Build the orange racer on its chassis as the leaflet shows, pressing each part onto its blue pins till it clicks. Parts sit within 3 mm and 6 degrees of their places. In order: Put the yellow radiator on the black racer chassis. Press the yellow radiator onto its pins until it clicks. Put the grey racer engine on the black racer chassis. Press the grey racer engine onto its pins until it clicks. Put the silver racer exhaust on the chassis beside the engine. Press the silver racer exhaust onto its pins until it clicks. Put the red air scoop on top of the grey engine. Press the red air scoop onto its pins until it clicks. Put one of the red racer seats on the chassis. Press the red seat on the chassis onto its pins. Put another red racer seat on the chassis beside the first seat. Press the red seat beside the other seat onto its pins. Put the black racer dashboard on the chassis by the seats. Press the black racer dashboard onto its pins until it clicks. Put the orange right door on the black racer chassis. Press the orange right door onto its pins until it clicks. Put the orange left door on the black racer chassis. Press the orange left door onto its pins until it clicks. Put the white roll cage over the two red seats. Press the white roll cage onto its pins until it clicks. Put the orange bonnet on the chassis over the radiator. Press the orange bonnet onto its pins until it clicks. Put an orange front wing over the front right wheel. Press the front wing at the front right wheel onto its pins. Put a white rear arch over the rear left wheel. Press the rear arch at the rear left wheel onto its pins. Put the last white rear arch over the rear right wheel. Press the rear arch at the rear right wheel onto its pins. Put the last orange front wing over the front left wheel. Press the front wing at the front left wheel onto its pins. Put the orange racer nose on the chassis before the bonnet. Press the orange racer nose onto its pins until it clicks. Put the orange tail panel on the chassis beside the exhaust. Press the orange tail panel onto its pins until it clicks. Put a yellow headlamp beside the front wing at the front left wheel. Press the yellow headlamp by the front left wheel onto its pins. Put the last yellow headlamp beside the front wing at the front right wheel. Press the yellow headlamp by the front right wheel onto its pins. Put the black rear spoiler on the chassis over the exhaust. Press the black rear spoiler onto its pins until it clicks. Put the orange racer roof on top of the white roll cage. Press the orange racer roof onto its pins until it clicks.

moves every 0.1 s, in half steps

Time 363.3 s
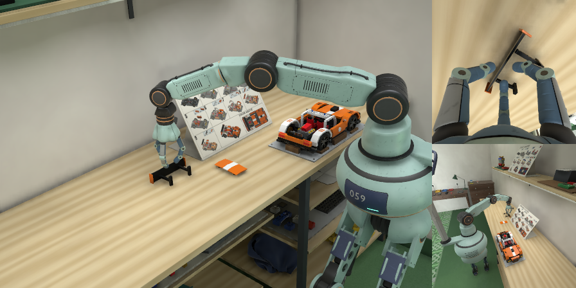C527 R451717649498600500573502431036t500474647i522513646m478513647e533629627

R500534500
R500528500t500506500i496498500m504498500
R500516500t500506500i496497500m504497500
Rt500506500i496497500m504497500
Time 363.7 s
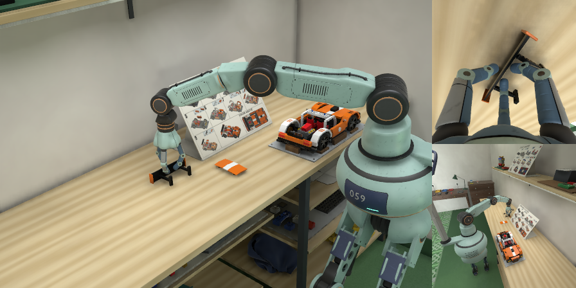C527 R451723649498600500573502431024t500481647i518510647m482511647e532633627

Rt500506500i496497500m504497500
Rt500506500i496498500m505498500
Rt500506500i496498500m505498500
Rt500500499i495497500m505497500
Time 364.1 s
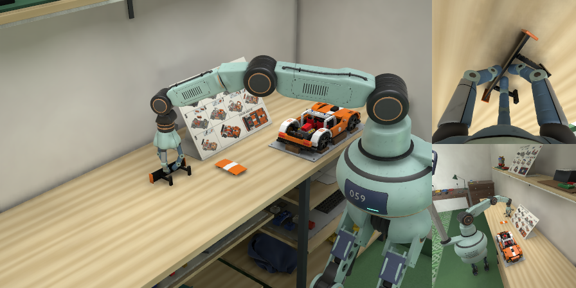C527 R451723649498600500573502431015t500487647i514508647m486509647e532633627

Ri495497499m505496499
Ri494496499m506496499
Ri495496499m506496499
Ri495497500
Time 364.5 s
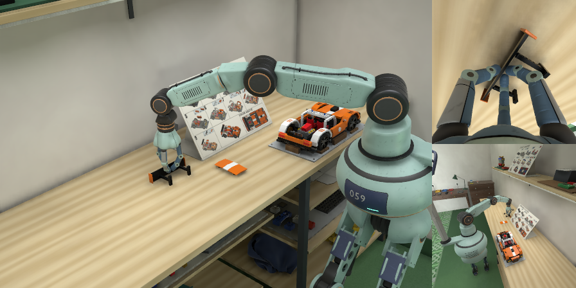C527 R451723649498600500573502431009t500485647i509506647m491506647e532633627

Ri495497499m505496499
Ri498498499m502498499
Rt500510495i489493492m511493492
Rt500518490i480488484m520488484
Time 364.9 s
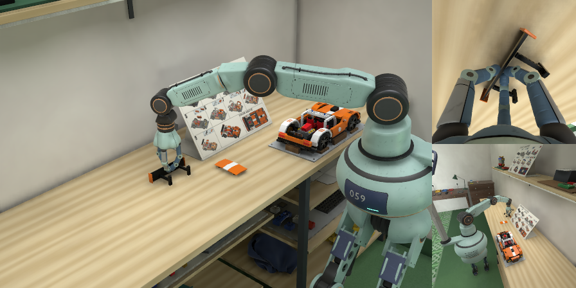C527 R451723649498600500573502431004t500485647i506504646m494504646e532633627

Rt500523487i475485479m525485479
R500496500
R503478497
R507458496
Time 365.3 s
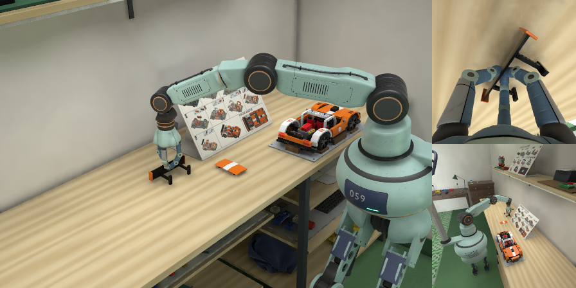C527 R451719648498600500573502431002t500487646i505504645m495504646e532631626

R508448494
R508452494
R503472497
R500490500
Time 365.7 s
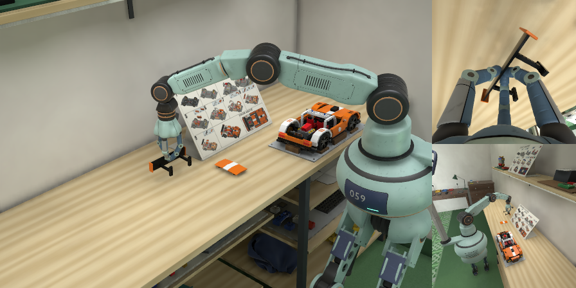C527 R452711648498600500573502431002t500487646i505504645m495504646e534623625

hold
R500500500
R504498501500502500500
R515488504503508497500
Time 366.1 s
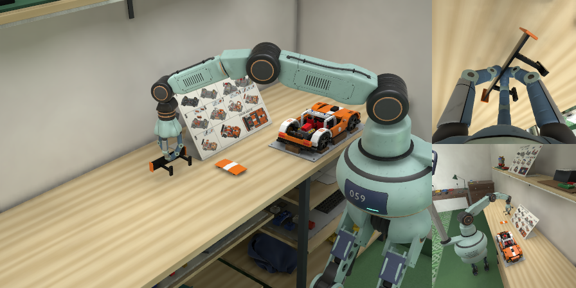C527 R453711648498600501572502430002t500487646i505504645m495504646e534622625

R531474508508512492500
R546460513513518489500
R555456517516522488500
R565458520520524487500
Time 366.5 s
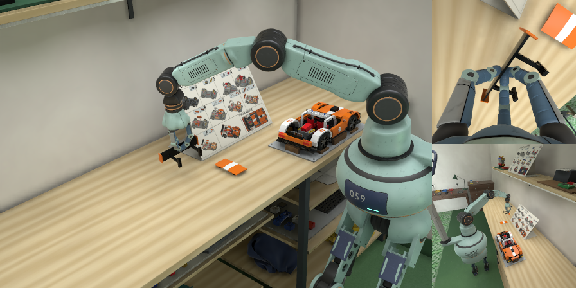C527 R462704651505599509563504422002t500487646i505504645m495504646e538611623

R571466521523526485500
R577476523525530484500
R581486524529532485500
R582490525531532486500
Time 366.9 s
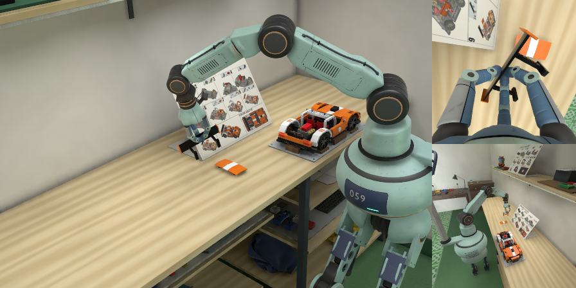C527 R481698657521594527543516411002t500487646i505504645m495504646e543600619

R585490523533530486500
R585490523532530488500
R584490525534530491500
R586492528536528491500
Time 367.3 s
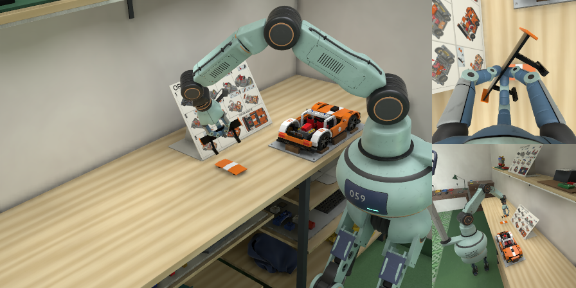C527 R500695663535583542524535410002t500487646i505504645m495504646e547594616

R584492525538526492500
R584492525539526494500t500520488
R584492525539526494500
R586492526538524496500
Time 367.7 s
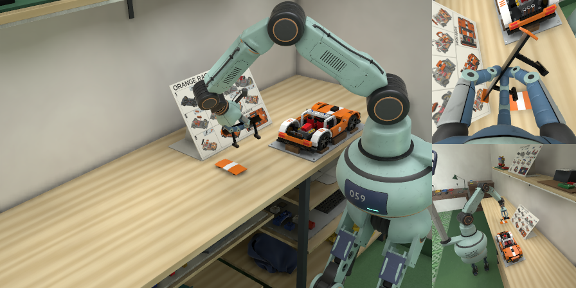C527 R519693669548568556510559420002t500487646i505504645m495504646e549590615

R584492525540522496500
R584492525542520497500
R582492526542518499500
R584492527542516499500
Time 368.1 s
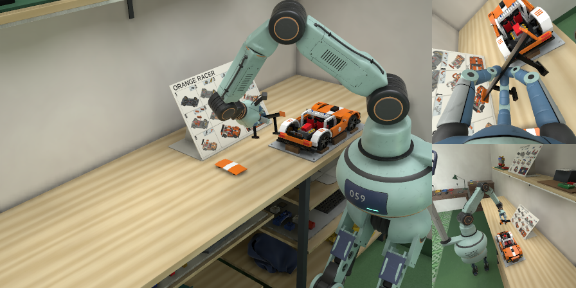C527 R538690675558548566500581442002t500487646i505504646m495504646e550589615

R584492525541516501500
R584492525543514501500
R582492526543512501500
R582494526543510501500
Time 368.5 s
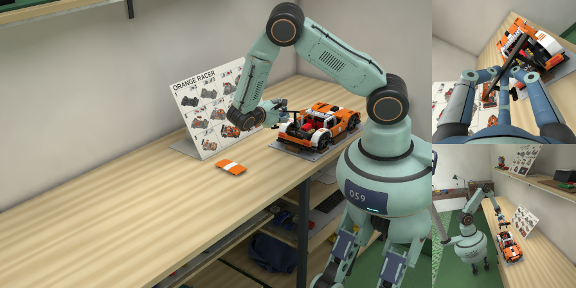C527 R557688681564526572495596471002t500487646i505504646m495504646e549591617

R577500523541506503500
R559522518532504503500
R540546513522504502500
R521554506512502501500
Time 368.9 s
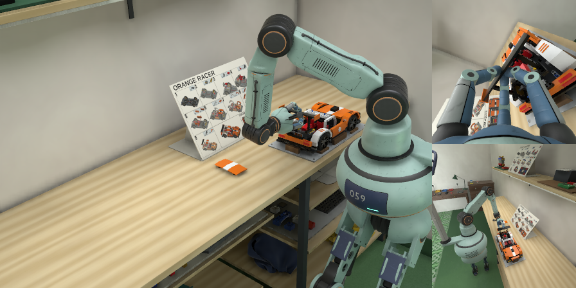C527 R569693685566511574493599492002t500487646i505504646m495504646e543601622

R506548502
R500528500
hold
hold
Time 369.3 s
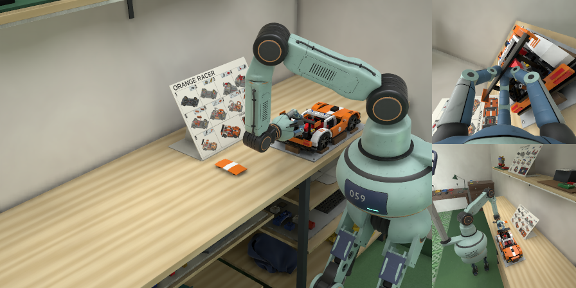C527 R570699685566510575492599493002t500487646i505504646m495504646e540607624

hold
R502512499498500501500
R502524499497498503500
R502522501497498503500
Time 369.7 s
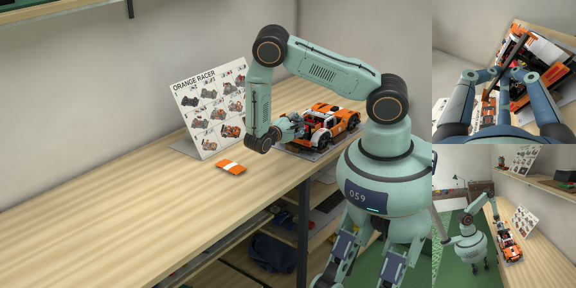C527 R570702685565512575491599492002t500487646i505504646m495504646e539609624

R502516501
R500510500
hold
hold
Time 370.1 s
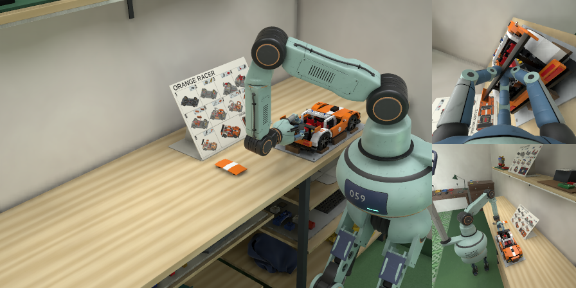C527 R570704685565513575491599491002t500487646i505504645m495504646e538610624

hold
Rt500520489i477486481m523485481
Rt500514492i484490487m516489487
Rt500504498i498498497m502498497
Rt500496501i509504501m491504501
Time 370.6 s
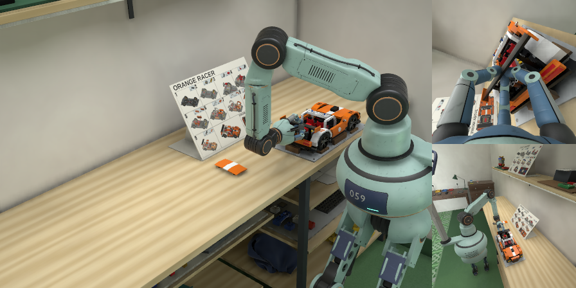C527 R570704685565513575491599491004t500486646i506505645m494505645e538610624

Rt500495501i510504501m490504501
Rt500495501m491503501
Ri505502501
Rt500499500
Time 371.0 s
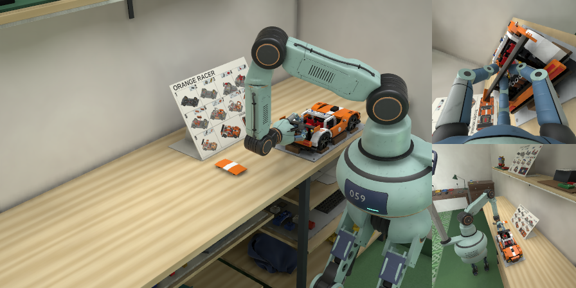C527 R570704685565513575491599491020t500481647i515509646m485509646e539610624

Rt500501500
hold
hold
R487496486
R475494470
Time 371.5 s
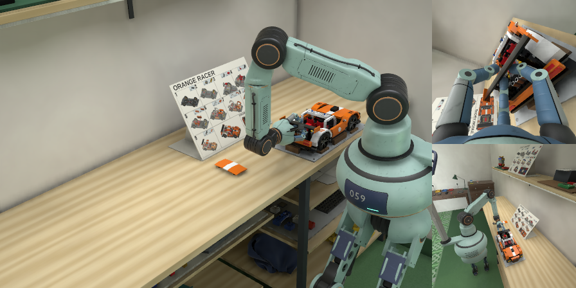C527 R569704684565513575491599491020t500482647i516509647m484509646e538610623

R470490465502502507500
R474486468504502518500
R481478478506506533500
R486472484508510546500
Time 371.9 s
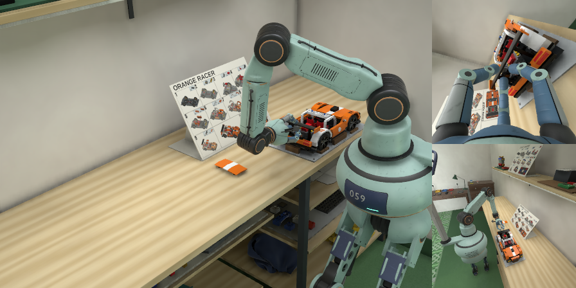C527 R563701677564520574477597494020t500482647i516509647m484509646e541604617

R491472489509512550500
R493474494510516555500t500494500i505503500m495503500
R502478509511520559500t500482500i515509500m485509500
R510484524510524561500t500471500i525514500m475514500
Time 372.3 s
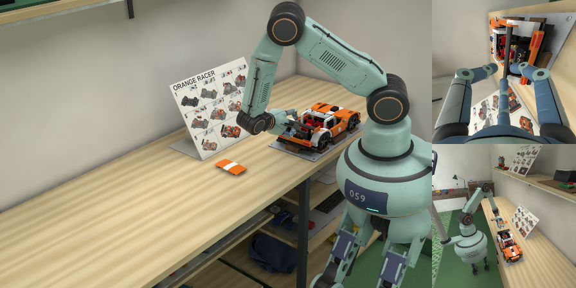C527 R562696676560540569440579507032t500475647i521512647m479512646e550589616

R514486531508528562500t500465500i531518500m469518500
R514488531507532560500t500466500i532518500m468519500
R514488531507536558500t500477499
R514488533505538557500i512507499m488507499
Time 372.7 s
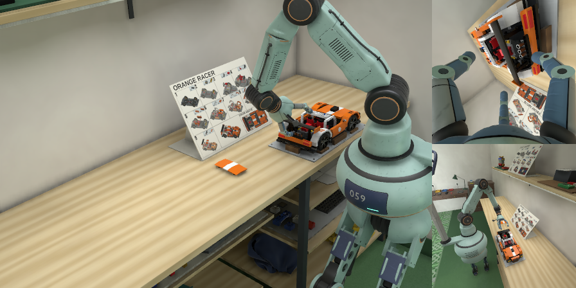C527 R564693683552562559415544529114t500434647i556532648m444532647e563577621

R516488533504540555500
R516488531502542554500
R514488531499544549500
R514488531498548547500
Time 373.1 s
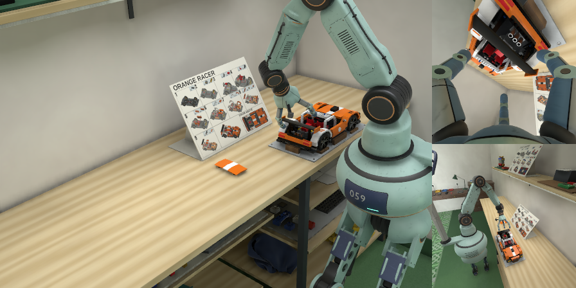C527 R567691690539580545419508558122t500431647i560534647m440535647e576569626

R516490533496550546500
R516490533494552544500
R516488533491554541500
R514488533489556539500
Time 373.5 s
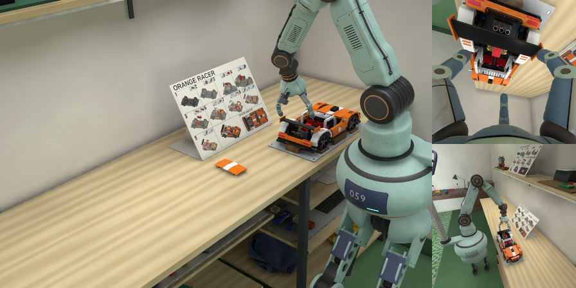C527 R570689696524593528449488585123t500431647i560534647m440535647e586565631

R514490531486558536500
R514492531485556531500
R514500526484552527500
R511512522484548522500
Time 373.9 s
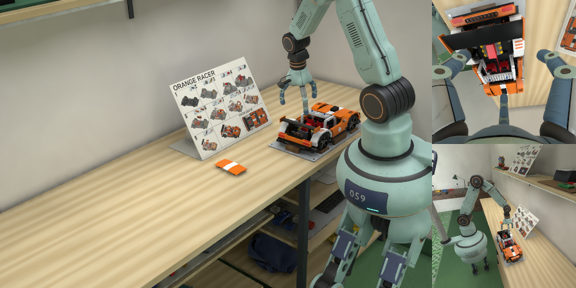C527 R573688703509599510492491599123t500431647i560534647m440535647e591565638

R505526512485538517500
R501536502489528511500
R500536500492522508500
R500530500494518507500
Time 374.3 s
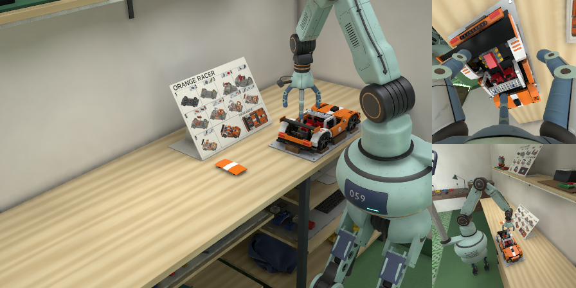C527 R574695704500600500517500599123t500431647i560534647m440535647e592568647

R502518501496510505500
hold
R501500498500500500500
hold
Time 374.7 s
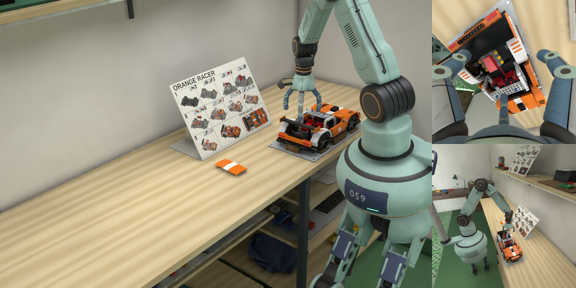C527 R574697704498600498521502598123t500431647i560534647m440535647e592569649

hold
R497510503498500499500
R496520505
R496518505
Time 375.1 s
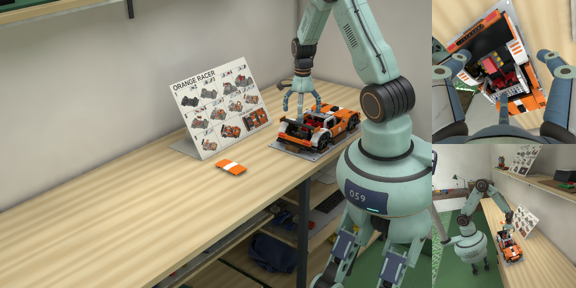C527 R573699704498600497521503598123t500431647i560534647m440535647e591571651

R499510504502500501500
R501510504504500501500
R501512504504500501500m502501501
R501516504506500500500t500502501
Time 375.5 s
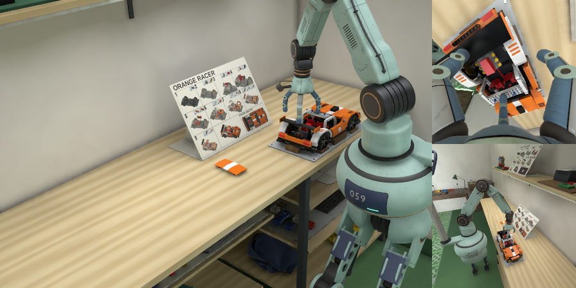C527 R573700705498600499522502598125t500428646i560534647m439533646e590571651

R503518505t500504501
R503518505506500502500t500507502m503502501
Rt500509502
Rt500510503
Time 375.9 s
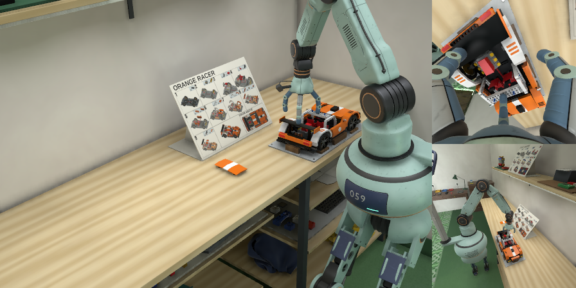C527 R573700706499600500523500597127t500425645i560534647m439534646e590571651

Rt500512503
Rt500512503m503503501
Rt500513503
Rt500514503
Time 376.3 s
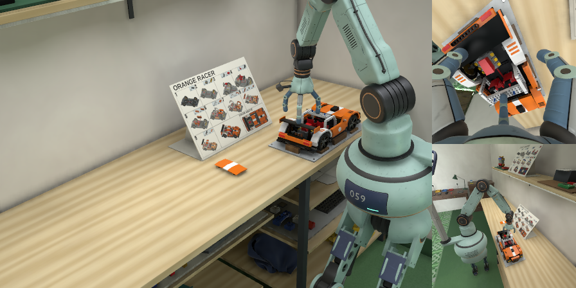C527 R573700706499600499523501597126t500426646i560534647m439534647e590571651

Rt500514503m503503501
Rt500515503
Rt500514502
Rt500514502m503503500
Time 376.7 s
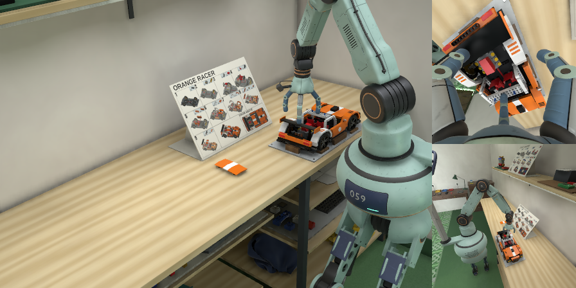C527 R574700705499600499522501597124t500428646i560534647m440535647e590571651

R501522504t500515502
R502524507510498501500
R504528509515498500500t500515502
R504530509517498498500t500516502
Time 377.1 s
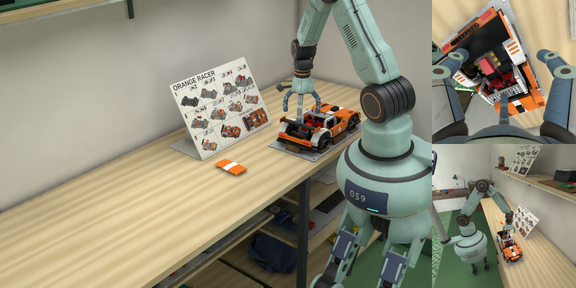C527 R574700706498600500522500598125t500427646i560534647m440535646e590571651

R504532509t500518503
R504534507516500496500t500520503m503501501
Rt500522503
R503532505515498498500t500523504m502501501
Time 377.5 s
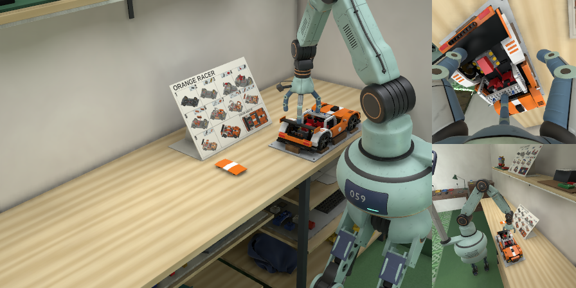C527 R574700706499600501522500597127t500425645i560534647m441536646e590571651

Rt500524504m502500501
Rt500525504
R503530505513500497500t500521505i504503500m497502501
R502524501506500500500m496502501
R501518498501500502500t500520505m495501501
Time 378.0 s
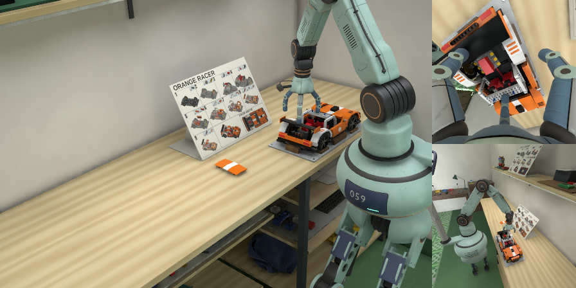C527 R574700706499600499522502598128t500429647i563537647m439538647e590571652

R499510496499500504500
R496494493499500504500t500511502m497498501
R494470490502498501500t500504501
R481456480504492499500t500501497i491495500m508494500
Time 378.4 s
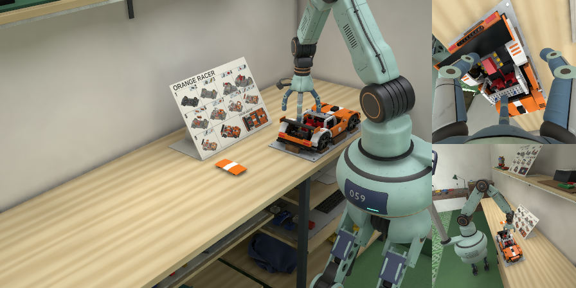C527 R573697704498600495521505598122t500444650i564537647m434538647e591570650

R457466461504482501500t500499496i490494500m508495499
R436482445502472501500t500499497i490494500m508495499
R422490435502466501500t500500499i490494500m508495499
R416494429502462501500t500502500i490494500m509494500
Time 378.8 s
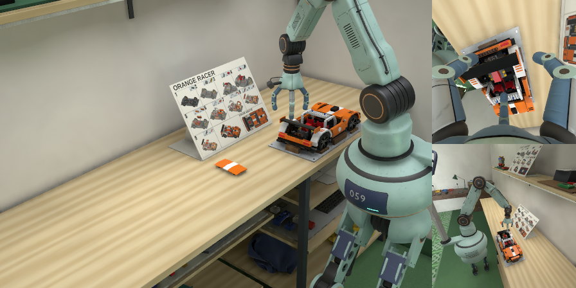C527 R562692695498600497505503600107t500443647i554531647m444533647e588567639

R414500427500462500500t500504500i490494500m510494500
R416508427500462500500t500505500i496497500m510494500
R416518429500462500500t500506500i496497500m504498500
R416526429499462502500t500505500m504498500
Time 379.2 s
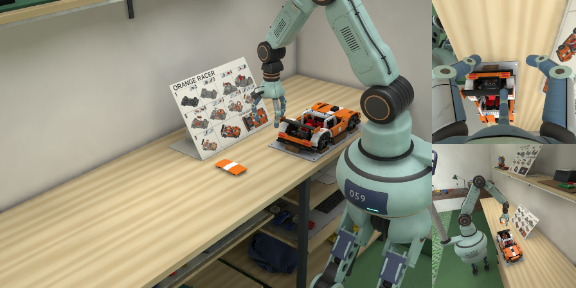C527 R541693677500600498473502596086t500448647i544525647m456525647e580568631

R417534432501464502500i488493499m511494499
R419540432501466502500i499499500m503499500
R419548432500464500500i501501500
R422550437500466500500
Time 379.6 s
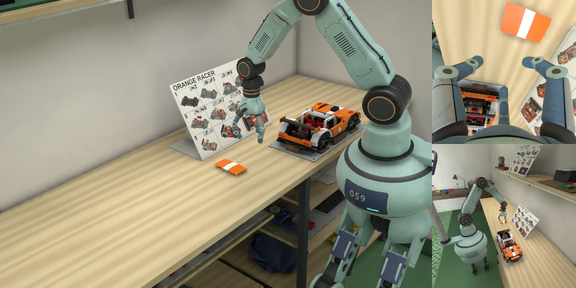C527 R523702662500600499447501585077t500451647i540523647m460523647e568574626

R425550440499468502500m498501500
R437548450499472502500
R459548466499482502500
R481538485499492502500
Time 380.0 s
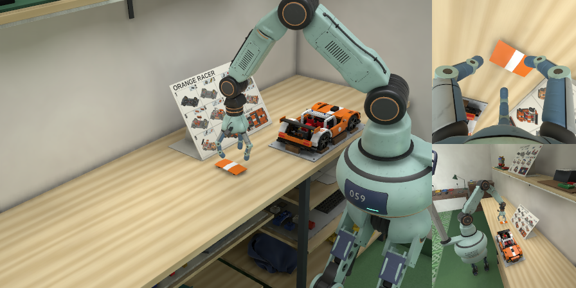C527 R510713651501600500431501573080t500451647i541524647m459524647e557582623

R495518496
R500504500
hold
hold
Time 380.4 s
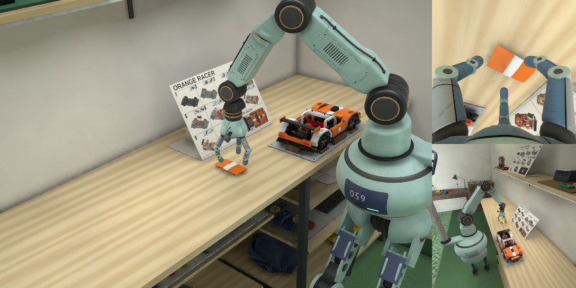C527 R509715650500600500431500572080t500451647i541524647m459524647e556584623

R499522502
R498544501t500506500i495497500m505497500
R498550499t500512500i490494500m510494500
R500544500t500512500i490494500m510494500
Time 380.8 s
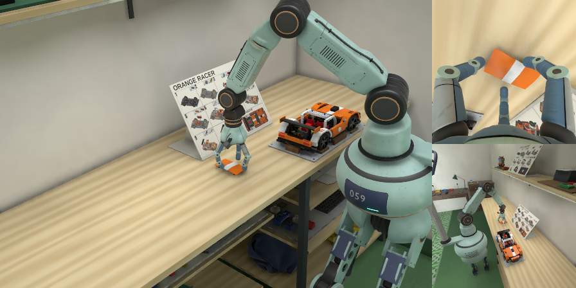C527 R509723650500600499431501572070t500457647i537522647m463522647e552588625

R500526500t500503499i496498499m503498499
Rt500504499i494497499m505497499
Rm506498499
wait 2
R500502500m506498499
Ri494498499
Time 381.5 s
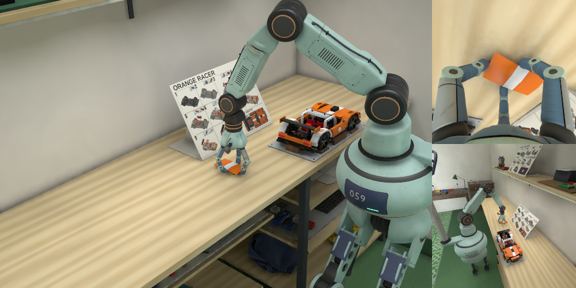C527 R509726650500600500431500572061t500462647i534519646m466519646e551590625

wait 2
R500498500
R500482500
R500464500
R500456500
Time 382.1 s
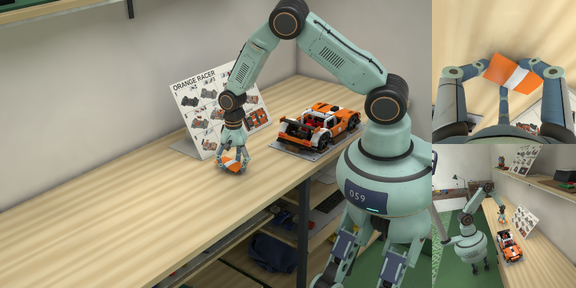C527 R509722650500600499431500572061t500462647i534519647m466519646e553588624

R500462500
R500478500
hold
hold
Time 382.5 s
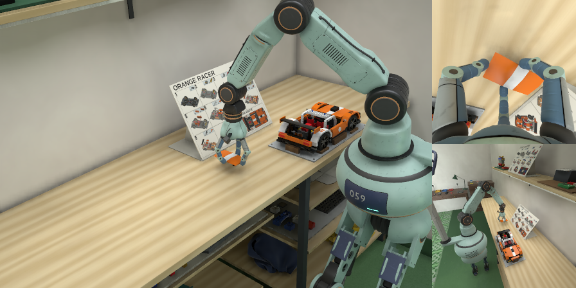C527 R509716650500600499431500572061t500462647i534519647m466519646e555585623

R500500500
R502496501500502500500
R509480506500510500500t500502499i494499499m507499499
R517464515501520498500
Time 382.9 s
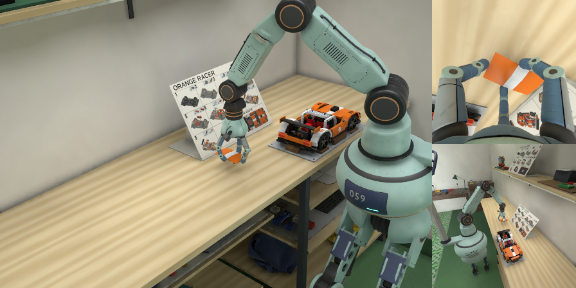C527 R510713651500600500435500576061t500462646i534519647m466520646e557583623

R534462528501536498500
R546466537500552500500
R552468543500560500500
R556466546501562498500
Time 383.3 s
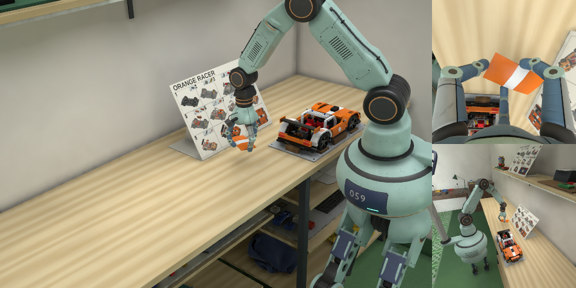C527 R520706660500600499469501595062t500462646i534520647m466520646e564577626

R556466546501564498500
R556466546501564498500
R556466546502564499500
R556466546502564499500t500501500
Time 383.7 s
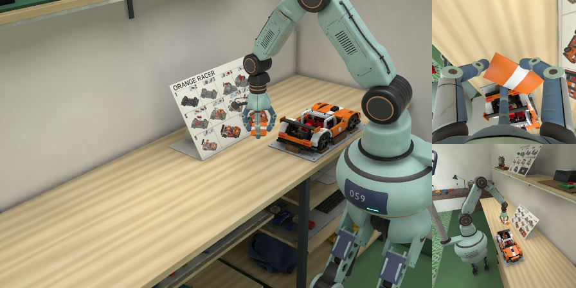C527 R532698670500600500518500598062t500462646i534520647m466520646e573571628

R556468546501564498500
R556472546501564498500
R556476546501562498500
R555478548502564499500
